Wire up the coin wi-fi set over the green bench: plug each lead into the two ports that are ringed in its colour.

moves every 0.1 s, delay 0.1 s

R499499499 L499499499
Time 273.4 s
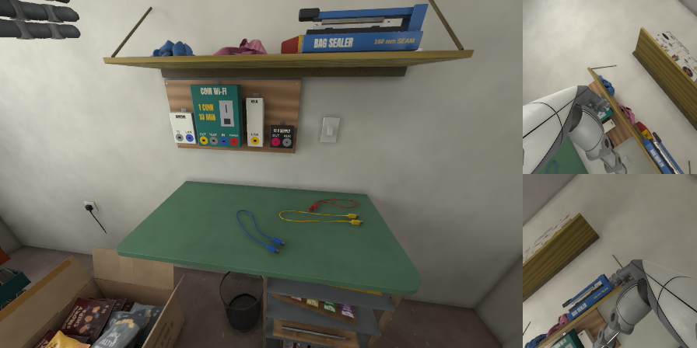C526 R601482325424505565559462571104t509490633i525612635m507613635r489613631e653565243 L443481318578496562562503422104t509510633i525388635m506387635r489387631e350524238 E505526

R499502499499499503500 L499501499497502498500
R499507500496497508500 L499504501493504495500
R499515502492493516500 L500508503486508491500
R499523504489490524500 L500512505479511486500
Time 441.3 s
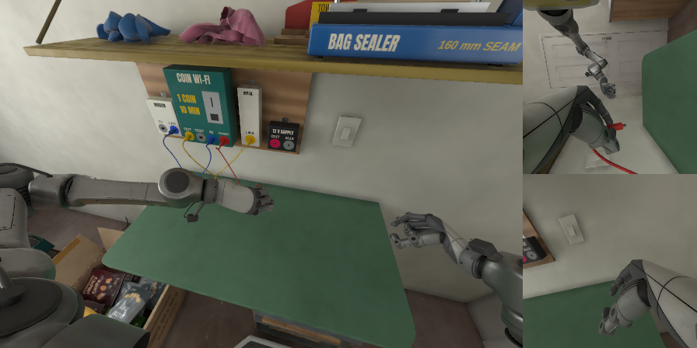C542 R587617321437567540554500584015t516529622i518572624m507547580r489544571e652558210 L501605339562551560424520562000t518461622i519439624m507451567r488453559e367571313 E513542

L499494503509504502500
L498487507518508504500
L497485510522509506500t502489495i502511494m500501501
L498484512523509506500t502490496i502510495
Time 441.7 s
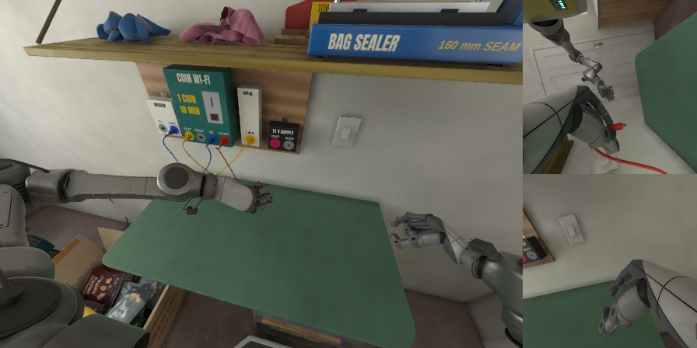C542 R587617321437567540554500584015t516529622i518572624m507547580r489544571e652558210 L501602341565543563428506570000t518461622i519439624m507451567r489453560e367569313 E513542

L498486514524510507500e504492505
L498487516524510508500t502489496i502511494e503494505
L498488517523509508500
L499489517523509508500t502490497i502510495
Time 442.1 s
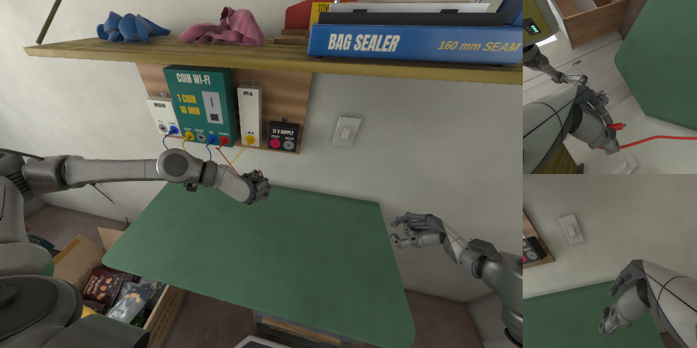C542 R587617321437567540554500584015t516529622i518572624m507547580r489544571e652558210 L500596348571527566440473575000t518461622i519439624m507452568r489453560e368565315 E513542

L499490518523509508500
L500491519522509509500t501490497
L500493520522508510500t501489496
L500495521522508511500t501487495i502513493
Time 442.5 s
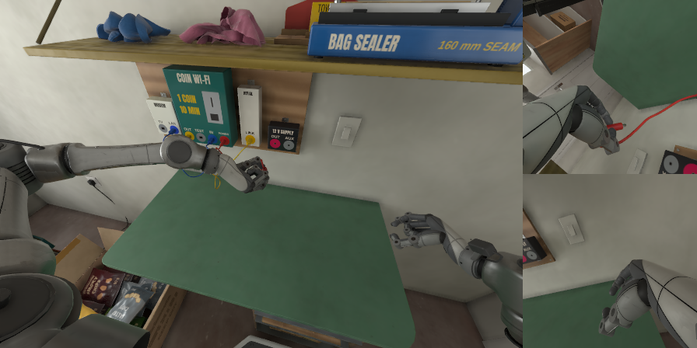C542 R587617321437567540554500584015t516529622i518572624m507547580r489544571e652558210 L501591356577514562456442568000t518461622i519439624m507452568r489453560e370562318 E513542

L500496521522509511500t501488496i502512494
L501497521521509512500t502486495i503514493
L501500521521508513500t501484494i503516492
L501502521521508513500t502482493i504518490
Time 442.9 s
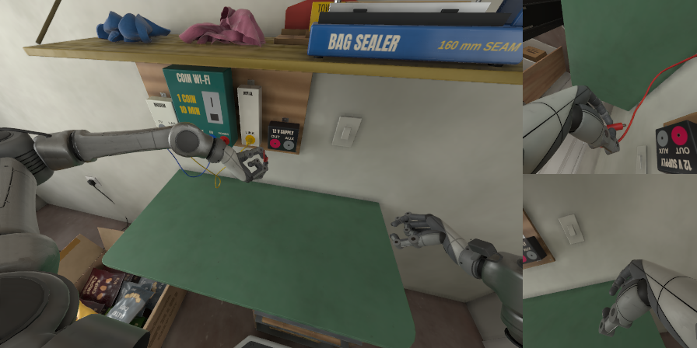C542 R587617321437567540554500584015t516529622i518572624m507547580r489544571e652558210 L501590366583508555476416549000t518461622i520439624m507452568r489453560e374559322 E513542

L502503520520508514500t502479491i502520488
L502504520520508515500t503477489i503522486
L502507519519508515500t503477490i505521487
L503510518518508516500t503477490
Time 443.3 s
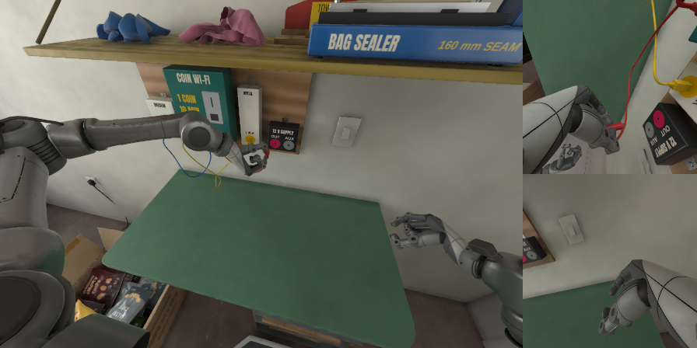C542 R587617321437567540554500584015t516529622i518572624m507547580r489544571e652558210 L503592374588510547499403522000t518461622i519440624m507452568r489453560e379555327 E513542

L504511519516507515500t503477490e518492514
L505511520513505513500t503477490
L504510521509503509500t503477489
L504509520505502505500t503477489
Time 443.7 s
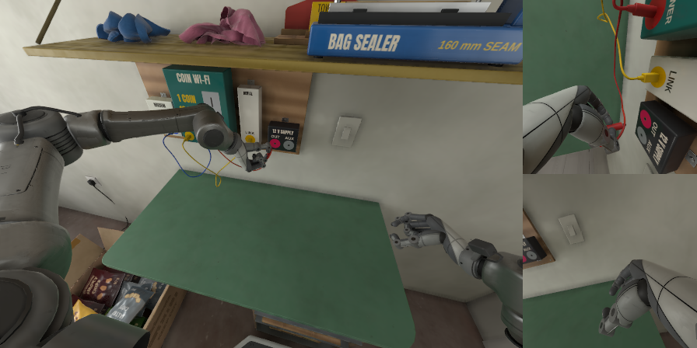C542 R587617321437567540554500584015t516529622i518572624m507547580r489544571e651558210 L505598383589519541520402500000t518461623i519440624m507452568r489453560e386553332 E513542

L503506516t503477489
L502503512501500501500t502479491i504520488
L501501506t502484494i503515492m500499499r500500499
Lt501489496i502511495
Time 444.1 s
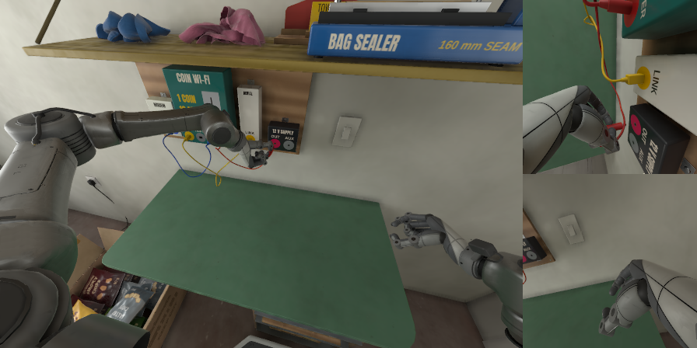C542 R587617321437567540554500584015t516529622i518572624m507547580r489544571e651558209 L507600390589520540524403496000t518461623i519440624m507452568r489453560e391555335 E513542

Lt501489496
Lt501489495
Lt501488496m500500501r500500501
hold
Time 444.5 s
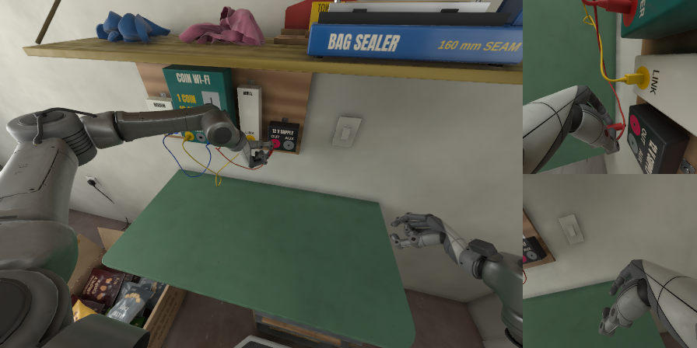C542 R587617321437567540554500584015t516529622i518572624m507547580r489544571e651558210 L507600390589520540524403496000t518461623i519439624m507451567r489453559e391555335 E513542

L500499501
L501499503
L502498503
L503498503
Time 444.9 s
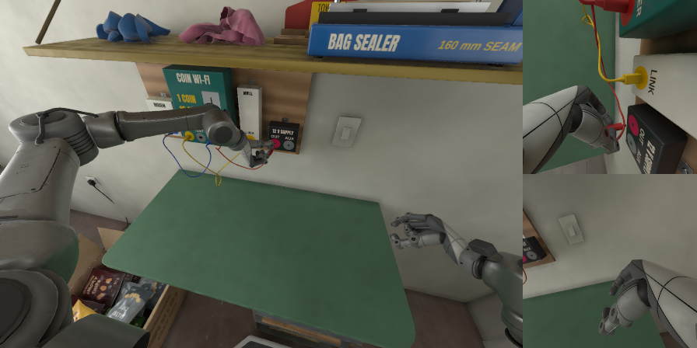C542 R587617321437567540554500584015t516529622i518572624m507547580r489544571e651558210 L507600391589520540524403496000t518461623i519439625m507451568r489453560e391555336 E513542

L502499504
L501499504
L501499504
L501499504
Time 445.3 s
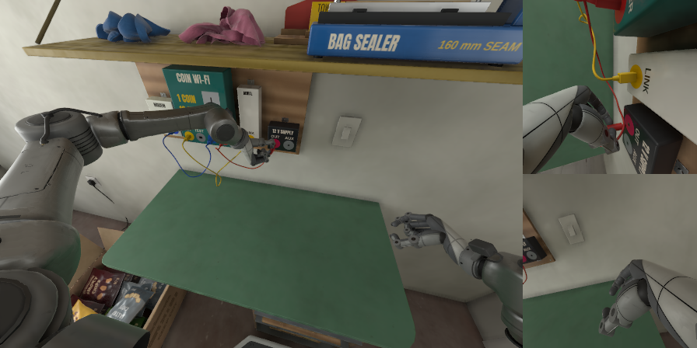C542 R587617321437567540554500584015t516529622i518572624m507547580r489544571e651558210 L508600393589520540524403496000t518461623i519439625m507451568r489453560e393556337 E513542

L500499505
L500499505
L500499504
L500499505t502486495i503514493
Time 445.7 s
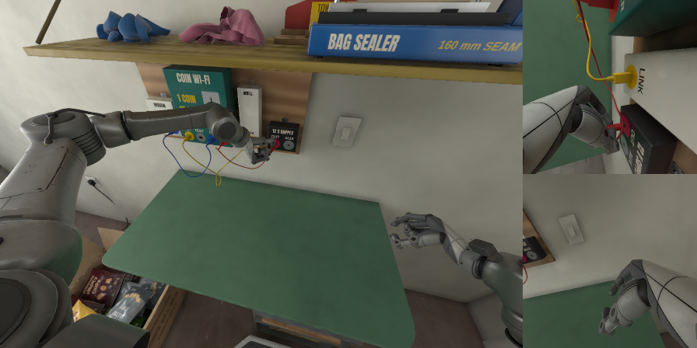C542 R587617321437567540554500584015t516529622i518572624m507547580r489544571e651558210 L509600395589520540524403496000t518461623i519439625m507451568r489453560e394556337 E513542

L501499506t502484493i503516491
L502499507t502482492i503518490
L502499506t502480491i501520488
L500498499t502478490i500522487
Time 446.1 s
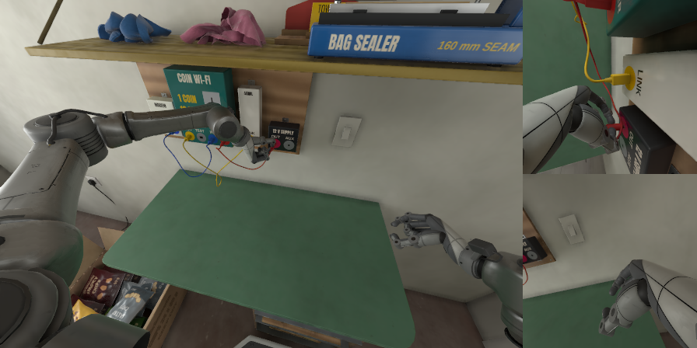C542 R587617321437567540554500584015t516529622i518572624m507547580r489544571e652558210 L509601397589521540524403497000t518461622i522439624m507451568r489453560e395557338 E513542

Lt502478490
L501500499t503478490
Lt503477490
Lt502477490i504521487
